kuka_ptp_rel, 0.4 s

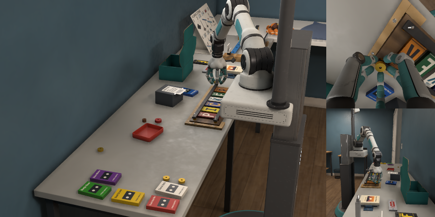R joints 62 59 73 0 48 -131, 367 -574 56, -1 0 -100, 34 94 0, 34, tips 0 -25 147, 24 -8 147, 15 20 146, -15 20 147, -24 -8 147. Torso joints 733. Base. Camera -227 1961 1078, 31 -85 -42, -94 -34 -1

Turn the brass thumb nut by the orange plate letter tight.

PTP_REL {A1 0.11, A2 0.08, A3 -0.20, A4 0.39, A5 0.25, A6 -28.35}
GRIP(24.8)
SET_thumb({thumb_x 0.0, thumb_y 5.0, thumb_z -0.2})
SET_index({index_x -4.9, index_y 2.0, index_z 0.0})
SET_middle({middle_x -3.1, middle_y -4.2, middle_z 0.0})
SET_ring({ring_x 3.2, ring_y -4.1, ring_z 0.1})
SET_little({little_x 6.4, little_y 2.1, little_z 0.8})
